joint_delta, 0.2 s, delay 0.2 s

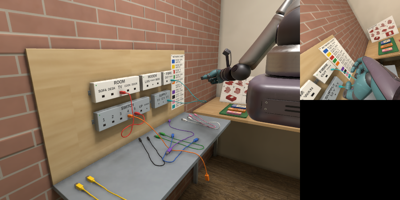R joints 92 61 39 121 -26 -55 50, 455 -365 1158, 95 8 -30, 9 -100 3, 16, tips 17 25 106, 17 69 107, 6 43 74, -10 40 66, -21 39 60. Torso joints 908. Base. Camera 80 568 1278, 61 -76 -24, -79 -62 -4

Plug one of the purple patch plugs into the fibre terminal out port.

R348570396401311532523499t500500500i500500500m500500500r500500500l500500500 B500500500
